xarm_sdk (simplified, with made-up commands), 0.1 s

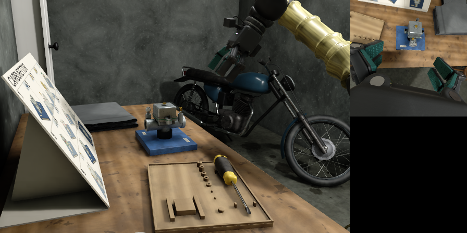R 554 -214 1030, 58 1 -82, 2 -100 0, 112. Camera 746 655 1164, -8 -96 -28, -100 8 1
arm.set_servo_cartesian([553.9, -214.2, 1029.9, 180.0, -35.4, 1.2])
arm.set_gripper_position(850)

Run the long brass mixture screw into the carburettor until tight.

finish()
